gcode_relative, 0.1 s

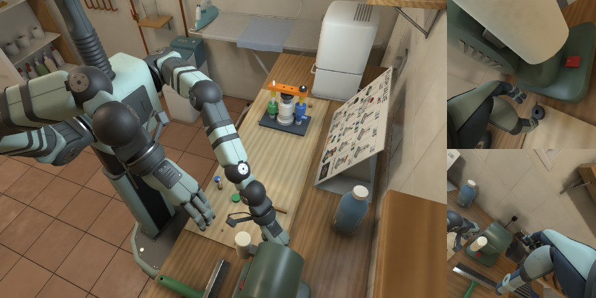R 537 -190 418, 0 0 -100, 100 0 0, 81, tips 13 -10 103, 18 89 104, 3 90 105, -11 90 102. L 657 -49 66, 0 0 -100, -96 27 0, 40, tips 13 -13 104, 20 -66 105, 6 -65 105, -8 -34 55. Base. Camera 786 -354 883, -44 50 -75, 81 57 -9

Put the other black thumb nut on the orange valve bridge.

T2 G91 G1 X0.4 Y0.8 Z-7.9 A0.0 B0.0 C0.0 S39.5
